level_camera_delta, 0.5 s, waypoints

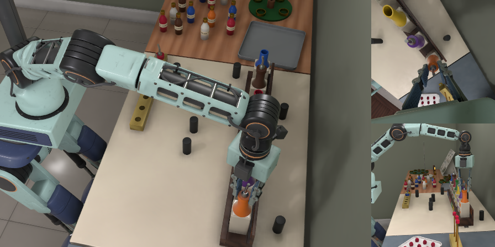R 141 915 537, 0 100 1, 83 0 -56, 30. Base. Camera 1903, 0 77 63, 100 0 0

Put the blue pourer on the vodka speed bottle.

R500502500500500500518 B500500500
